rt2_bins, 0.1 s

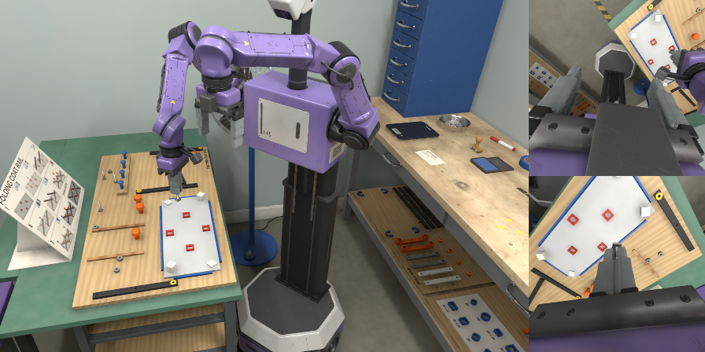R 502 -125 282, 0 0 -100, 96 30 0, 4. L 518 75 530, 0 0 -100, 0 -100 0, 94. Base. Camera 1191 685 1001, -68 -49 -54, -59 81 2

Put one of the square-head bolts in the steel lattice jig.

0 124 128 108 128 127 110 255 128 128 128 128 128 128 0 128 128 128
